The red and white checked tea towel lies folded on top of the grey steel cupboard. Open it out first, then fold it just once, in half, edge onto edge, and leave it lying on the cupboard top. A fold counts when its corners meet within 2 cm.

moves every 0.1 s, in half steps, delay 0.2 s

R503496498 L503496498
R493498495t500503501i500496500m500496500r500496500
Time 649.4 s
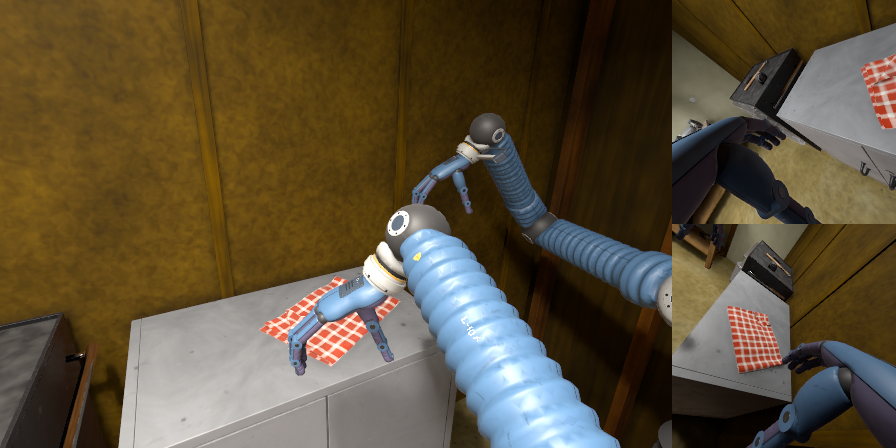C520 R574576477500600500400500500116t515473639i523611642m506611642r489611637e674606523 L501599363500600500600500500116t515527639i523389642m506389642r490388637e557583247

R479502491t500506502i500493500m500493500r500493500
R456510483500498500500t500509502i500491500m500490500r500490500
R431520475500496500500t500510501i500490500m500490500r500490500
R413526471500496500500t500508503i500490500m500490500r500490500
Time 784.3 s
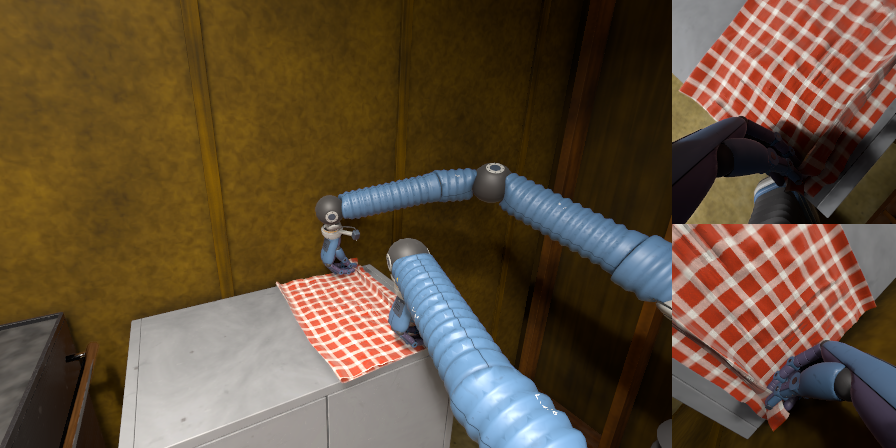C520 R513633512560567543433572482000t514533644i523547643m506547644r489542638e617560497 L552634426566569529568428515000t515467644i524453643m505454643r489458637e556590291

R506496499 L506498499
R510496501 L510498501
R515498503 L514500504
R516500505 L516500505
R516500505 L516500505
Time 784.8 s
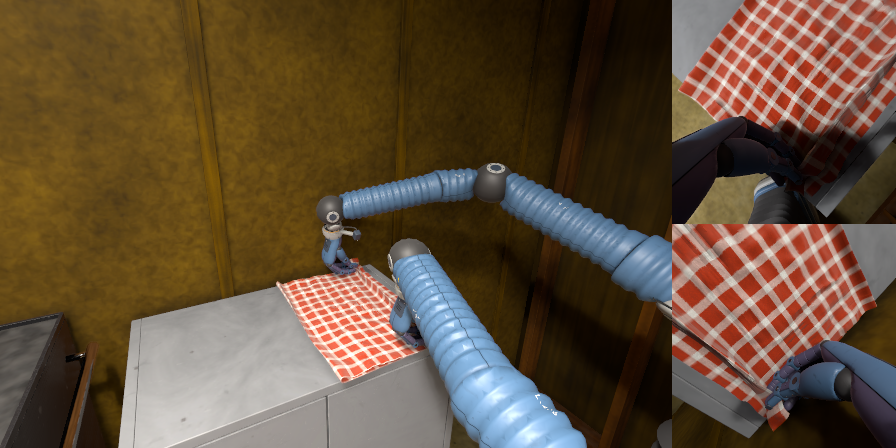C520 R514633512560567543433572482000t514533644i523547643m506547644r489542638e617560497 L553634426566569529568428515000t515467644i524453643m505454643r489458637e556590291

R513498502 L514498504
R509496500 L509498500
hold
hold
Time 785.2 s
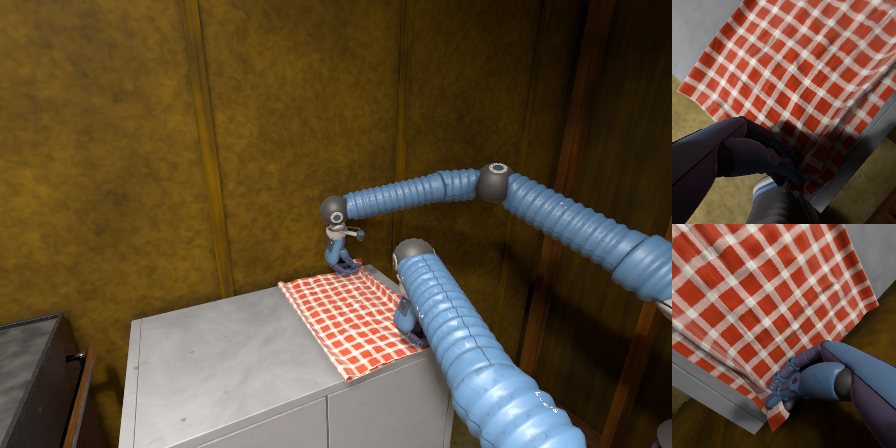C520 R516634513560567543433572482000t514533644i523547643m506547644r489542638e620560499 L556635428566569529568429515000t515467644i524453643m505454643r489458637e556590292

L502498499
hold
Rt501513499i498493496m500495497r500501500 Lt501487499i498506497m500504497r500499500
R504494500t501504500i499500498m500502498r500508500 L504496500t501496500i499499498m501497498r500492501
R507492501t501494500i500509499m500509498r500513500 L507494501t500506500i499491499m501489499r500487500
R510490501t500490500i500511499m500510498r501509499 L510494501t500510501i500489500m500487500r501491499
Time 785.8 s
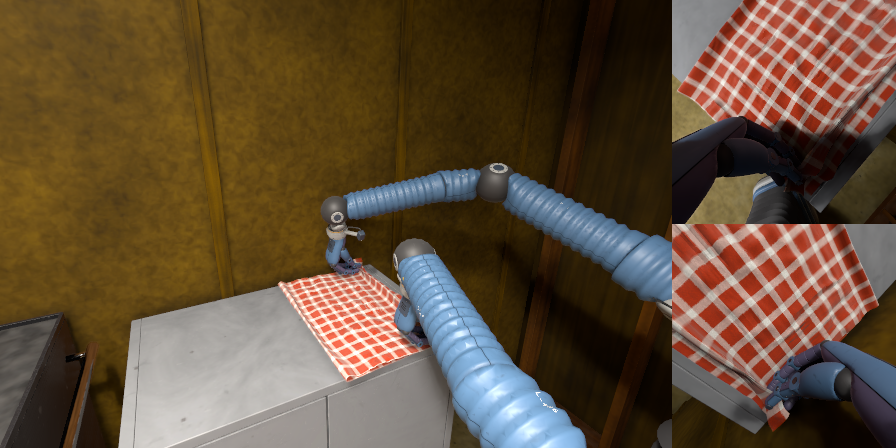C520 R516634513560567543433572482000t514533644i523548643m506548644r489543638e620560499 L556635428566569529568429515000t515467644i524453643m505454643r489457637e556590292

R511490503t500490500i500510500m500509500r500510500 L513494502t500510500i500490500m500487501r500490500
R513492502t500495500i500504500m500507500 L513496502t500505500i500495500m500487502r500493500
R513496502t500499500m500506500 L514498504i500499500m500488503
R513496502m501504501 L514500504m500489503
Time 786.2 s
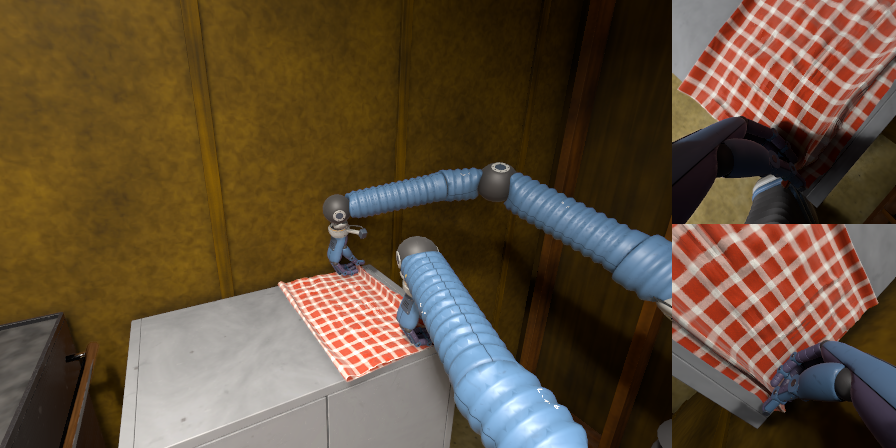C520 R518633514560567543432572482020t515524644i523559642m506558642r490557637e622560500 L557633428566569529569429515018t515476644i523441642m506446640r490443637e557590293

R514498504 L515502506m500490504
R514498504 L515502506
R511498503 L514504504m500491504
hold
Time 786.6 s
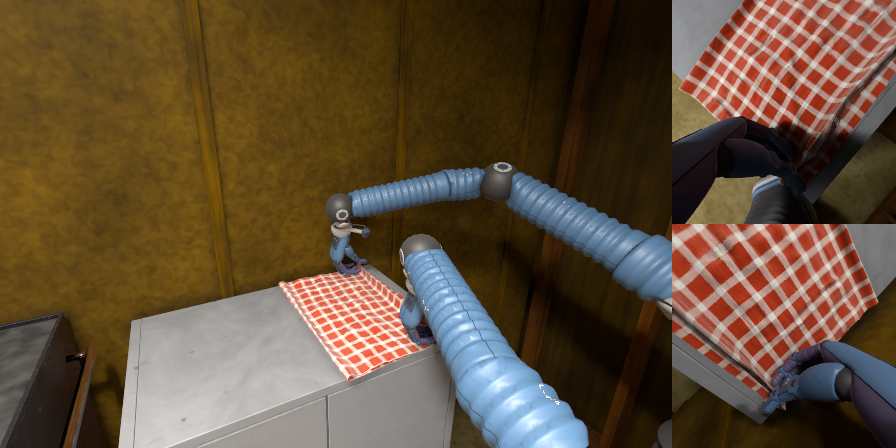C520 R520633515560568543432571482021t515523644i523559642m506560641r489560638e624560502 L559633429565570529569429515021t515477644i523441642m506441641r490440637e557589293

Rm500502502 Lm500491504
L506504499
hold
Rt500498500i500502500m500504501r500502500 Lt500502500i500498500m500489503r500498500
R502496499500500500500t500497500i500503500m500506501r500504500 L507502501499500503500t500503500i500497500m500488503r500496500e502496512
R502494499498500501500t500497500i500503500 L507500501497500506500t500503500i500497500m501487503r500497500
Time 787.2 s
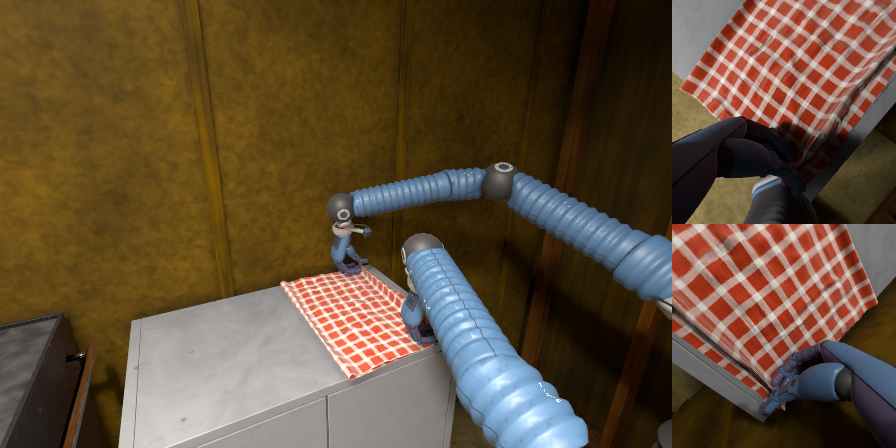C520 R521633515560568543432571482021t515523644i523559642m506560642r489560638e625561502 L560633430565570529569429515021t515477644i523441642m506440642r490440637e557589294

R502490499496500505500m500506501 L507498501495500512500
R499486498495500507500 L507496501493500516500m501488503
R500482496496500509500 L506496499492500518500m500489502
R499480494497500511500m500500499 L504494500492500518500
